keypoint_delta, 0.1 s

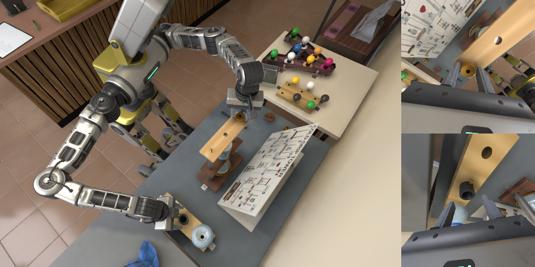R -102 902 132, 42 91 -1, 3 0 100, 63. L 127 651 436, 0 100 0, -99 0 13, 39. Base. Camera 1729, -2 87 49, 100 2 0

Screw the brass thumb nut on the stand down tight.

R500500500 L500500500516500496485500503
